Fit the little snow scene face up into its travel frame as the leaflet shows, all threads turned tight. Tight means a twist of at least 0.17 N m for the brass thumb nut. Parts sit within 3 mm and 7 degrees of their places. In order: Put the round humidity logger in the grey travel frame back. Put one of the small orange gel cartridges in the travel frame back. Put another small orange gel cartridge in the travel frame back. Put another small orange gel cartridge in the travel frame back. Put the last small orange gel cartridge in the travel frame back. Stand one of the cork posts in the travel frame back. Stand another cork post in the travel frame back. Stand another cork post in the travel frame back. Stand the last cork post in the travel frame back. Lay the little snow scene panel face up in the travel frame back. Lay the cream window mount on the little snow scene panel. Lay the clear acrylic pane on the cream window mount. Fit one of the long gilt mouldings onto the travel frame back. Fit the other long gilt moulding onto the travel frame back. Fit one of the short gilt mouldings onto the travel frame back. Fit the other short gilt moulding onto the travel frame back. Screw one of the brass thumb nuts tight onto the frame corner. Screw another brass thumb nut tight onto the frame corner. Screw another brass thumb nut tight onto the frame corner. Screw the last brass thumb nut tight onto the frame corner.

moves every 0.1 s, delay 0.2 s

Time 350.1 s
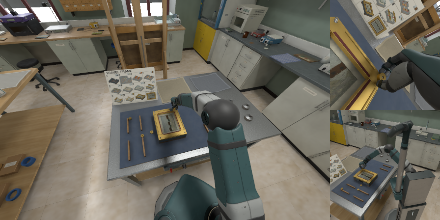C551 R522669398509600503470500595016t512530624i524560625m506562625e542564301 E536551

R504500500499520514500
R504500500500517512500t510528489m499487494
R503500500500511508500
Rt513527490
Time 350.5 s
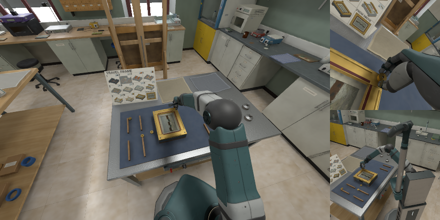C551 R523669399486599501503500600015t509531624i524560625m506562625e543563301 E536551

R501500501
hold
hold
hold
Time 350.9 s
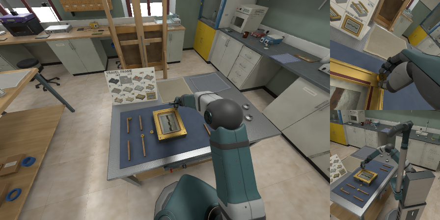C551 R523669399484599501506500600015t510531624i524561625m505562625e544563301 E536551

Rt513527490i497488496
hold
hold
Rt513527489
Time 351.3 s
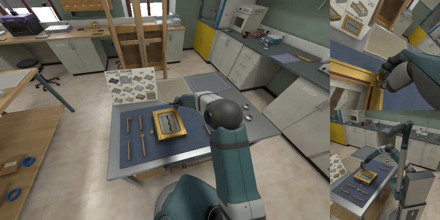C551 R523669399484599501506500600016t511531624i524561625m505562625e544563301 E536551

hold
hold
hold
Rt513528489i498487495
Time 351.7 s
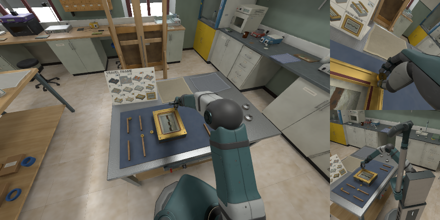C551 R523669399484599501506500600016t512531624i524561625m505562625e544563301 E536551

hold
Rt510521493i498490496m500490496
Rt503507498i499497499m500497499
Rt499499500i499501500m500501500
Rt500497500i499504500m500503500
Rt501496500i500505500m500505500
Rt503493500i500509500m500509500
Rt503494500i500507500m501506500
